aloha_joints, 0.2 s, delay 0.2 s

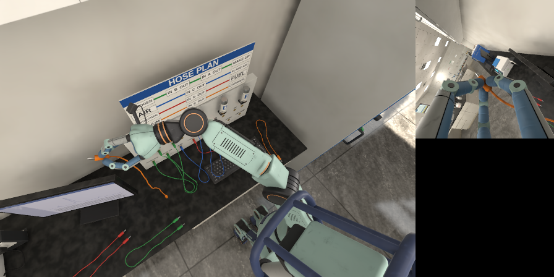R joints -36 22 38 52 55 126, 469 505 751, 22 96 -18, 0 -18 -98, 9, tips 0 -10 142, 12 4 144, -13 5 144. Torso joints 268. Base. Camera 166 381 1216, 39 -25 -89, -53 -85 1
[-0.623, 0.380, 0.659, 0.900, 0.951, 2.207, 0.06, 0.000, -0.010, 0.142, 0.012, 0.004, 0.144, -0.013, 0.005, 0.144, 0.268, 0.000, 0.000, 0.000]

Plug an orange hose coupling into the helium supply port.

[-0.623, 0.380, 0.659, 0.900, 0.952, 2.207, 0.00, 0.000, -0.009, 0.142, -0.002, 0.003, 0.137, 0.001, 0.003, 0.137, 0.268, 0.000, 0.000, 0.000]
